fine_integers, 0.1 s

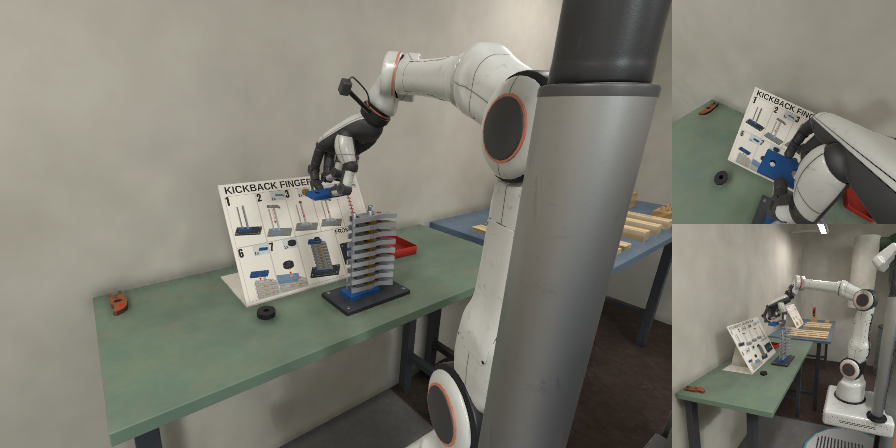R 533 -49 263, -5 27 -96, 100 2 -5, 21, tips 24 38 155, 24 96 156, 9 64 89, -15 61 80, -31 59 73. Base. Camera -156 380 451, 79 -53 -30, -55 -84 2
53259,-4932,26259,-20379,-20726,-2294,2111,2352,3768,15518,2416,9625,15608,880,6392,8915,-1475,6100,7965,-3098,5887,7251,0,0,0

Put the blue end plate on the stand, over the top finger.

52339,-11116,27390,-20512,-20667,-2194,576,2562,5507,14810,2721,8061,14920,882,6399,8914,-1512,6152,7917,-3027,5879,7257,-17,1,-1
